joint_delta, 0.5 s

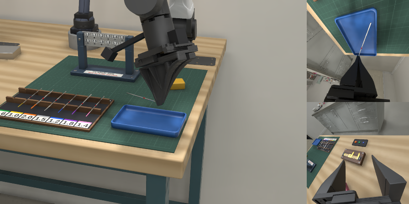R joints -54 -16 146 46 30 109, 309 -359 120, 72 48 -51, 42 -88 -23, 75. L joints 3 15 103 41 111 59, 460 304 57, 35 33 -87, -84 53 -13, 0. Camera 1170 413 396, -89 -15 -43, -17 98 1

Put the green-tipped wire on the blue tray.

L481534474498506521499
